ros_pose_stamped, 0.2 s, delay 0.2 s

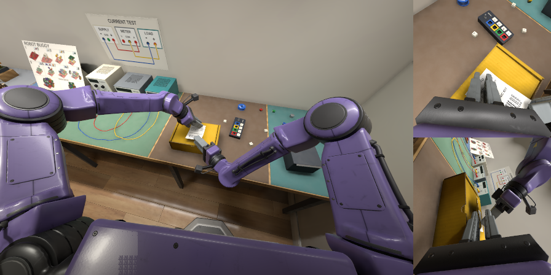R 474 91 952, 72 69 -7, 11 -1 99, 16. L 583 100 941, 26 -52 -82, -90 -43 -1, 13. Base. Camera 121 9 1462, 59 7 -80, 12 -99 0
right_pose: {position: {x: 0.4744, y: 0.0907, z: 0.9516}, orientation: {x: 0.316, y: 0.660, z: 0.637, w: 0.243}}
right_gripper: {position: 0.0162}
left_pose: {position: {x: 0.5827, y: 0.1005, z: 0.9413}, orientation: {x: 0.806, y: -0.508, z: 0.259, w: 0.157}}
left_gripper: {position: 0.0130}
base: {forward: 0.0000, left: 0.0000, turn_left: 0.000}

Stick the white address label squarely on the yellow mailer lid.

right_pose: {position: {x: 0.4430, y: 0.0769, z: 0.9749}, orientation: {x: 0.395, y: 0.645, z: 0.619, w: 0.212}}
left_pose: {position: {x: 0.5718, y: 0.1013, z: 0.9522}, orientation: {x: 0.808, y: -0.508, z: 0.254, w: 0.158}}
